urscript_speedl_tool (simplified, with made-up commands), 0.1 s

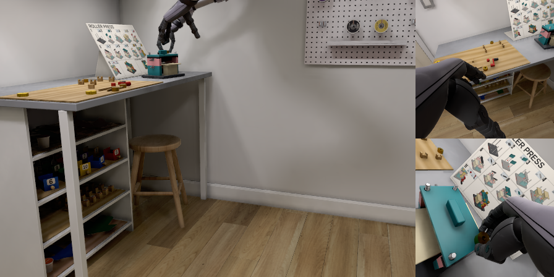R -217 65 2183, 1 100 0, -100 1 -4, 20, tips 15 29 124, 22 64 125, 5 64 125, -12 41 56, -27 39 52. L -93 -5 1467, 16 91 39, 95 -3 -32, 96, tips 15 12 123, 26 -105 124, 5 -106 125, -16 -106 122, -40 -102 103. Base. Camera 998, 0 24 97, 100 1 0

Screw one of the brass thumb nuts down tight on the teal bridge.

right: speedl(in_tool([0.000, 0.000, 0.000, -0.04, 0.02, 1.55]), a=5)
right: rq_move(242)
right: set_thumb([0.000, 0.000, 0.000])
right: set_index([0.000, 0.000, 0.000])
right: set_middle([0.000, 0.000, 0.000])
right: set_ring([0.000, 0.000, 0.000])
right: set_little([0.000, 0.000, 0.000])
left: speedl(in_tool([0.000, 0.000, 0.000, 0.00, 0.00, 0.00]), a=5)
left: rq_move(0)
left: set_thumb([0.000, 0.000, 0.000])
left: set_index([0.000, 0.000, 0.000])
left: set_middle([0.000, 0.000, 0.000])
left: set_ring([0.000, 0.000, 0.000])
left: set_little([0.000, 0.000, 0.000])
set_base([0.000, 0.000, 0.00])
